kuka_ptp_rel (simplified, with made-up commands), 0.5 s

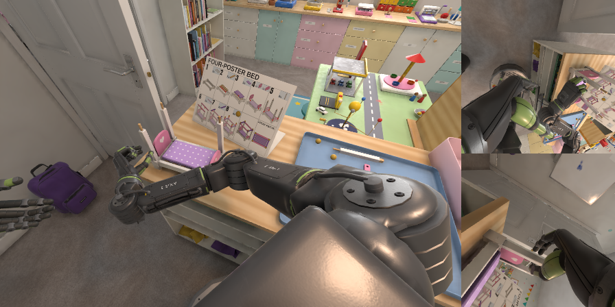R joints 52 8 -83 83 -30 -91 11, 587 -67 140, 56 -81 -17, 83 56 2, 28, tips 15 25 125, 24 68 125, 7 69 126, -10 41 66, -21 39 59. L joints -65 135 42 80 162 -62 72, 504 175 247, -24 -96 -18, -18 -14 97, 96, tips 15 12 123, 21 -106 124, 4 -106 125, -13 -107 122, -28 -104 102. Torso joints 454. Base. Head -37 49. Camera 86 -45 619, 51 -39 -76, -61 -80 0

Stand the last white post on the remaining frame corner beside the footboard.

R: PTP_REL {A1 -2.29, A2 2.63, A3 -1.78, A4 9.16, A5 -2.00, A6 -6.57, A7 -1.37}
L: PTP_REL {A1 0.01, A2 0.05, A3 0.03, A4 -0.18, A5 0.06, A6 -0.18, A7 0.00}
SET_torso({t1 -1.0})
